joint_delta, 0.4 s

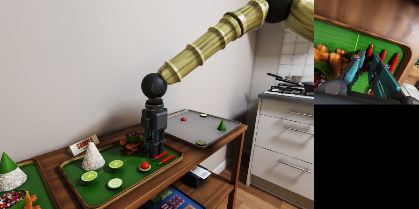R joints 130 19 33 96 -48 -54 150, 787 -120 875, 1 -1 -100, -96 28 -1, 19. Torso joints 519. Camera 490 369 1195, 49 -83 -26, -86 -50 0

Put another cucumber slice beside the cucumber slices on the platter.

R521515499502507481485500
